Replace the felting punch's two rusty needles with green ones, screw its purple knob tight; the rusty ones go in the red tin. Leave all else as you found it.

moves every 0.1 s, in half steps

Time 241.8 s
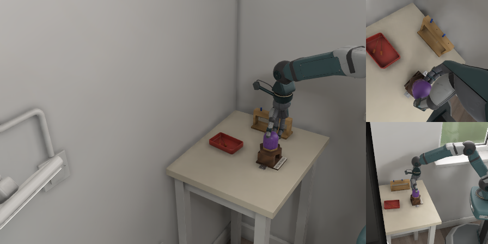C531 R566705563463580452548560564052t516510624i521576625m504577625e625615501

R511502491500584500500
R509502486500590500500
R507502485500590500500
R505502485498590499500
R501502484498588499500t503507500i500498500
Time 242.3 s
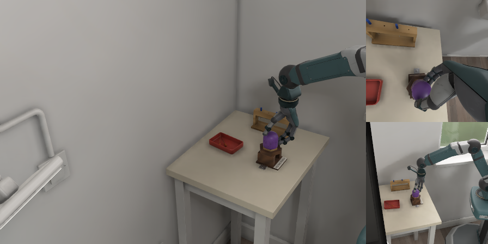C531 R568705561440580495579560508050t513510624i521575625m504575625e628611494

R498502487498586499500t504507500
R497502489500586500500m500499499
R496504488500576500500
R495504490498560499500
R495504496498542499500
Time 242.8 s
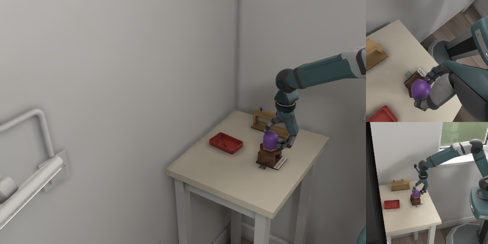C531 R568705559449579533567561457049t514511624i521575625m504575625e628610491

R496504499498526499500
R498504499500512500500
Rt504506500
hold
hold
R500500500500500500500
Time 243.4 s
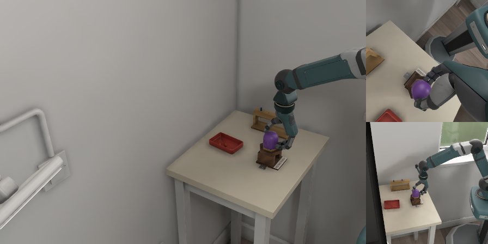C531 R568705559452579538563561451050t514511624i521575625m504575625e627610491

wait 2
Rt503508499i500496500m500498500
R500500500
hold
Rm500498500
hold
Rt502506500i499498500
R499502502t501502500i500499500m500499500
R499504504498496499500t500499500i500501500m500501500
R500506506498484499500t500497500i500503500m500503500
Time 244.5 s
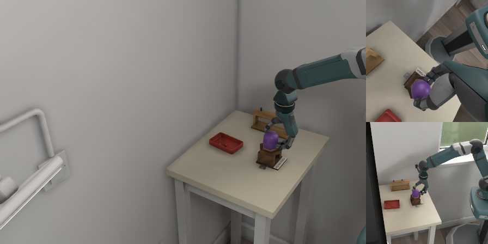C531 R568705559452579537563561452049t516511624i522575626m504574625e627610491

R502504507500470500500t500495500i500505500m500506500
R503502509500448500500t500492500i500513500m500512500
R503500511500426500500t499493500i500511500
R501500515500414500500t499498500i500507500
R499500515500412500500t499503500
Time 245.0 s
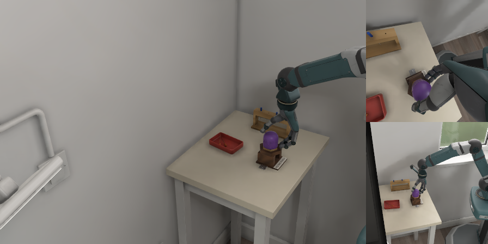C531 R568705561440580507579560491070t515502624i522588626m504587625e628611493

R498500514500412500500t500504500
R496500513500412500500i499500500
R494500513500410500500
R490500511502408501500
R489500509511406506500
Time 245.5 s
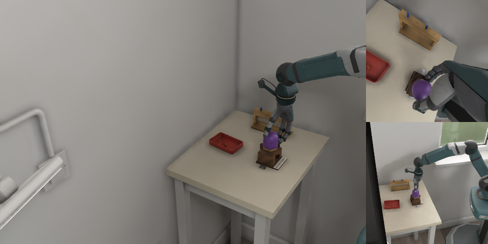C531 R567705562455580460560560553067t515506624i521588626m504587625e626614499

R488500504520406509500
R491498497534406513500
R490498492546404515500
R493496489557404512500
R494498485565406509500
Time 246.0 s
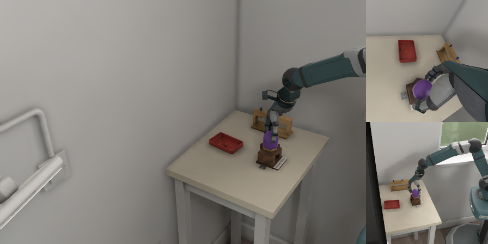C531 R565705562485592464485534593067t515506624i521588626m504587625e630609492

R496500482569410502500
R496502482570414493500t500506500i500496500m500495500
R497502484564418483500
R496504486557422473500m500495500
R495504490546434469500t500505500i500496500m500495500
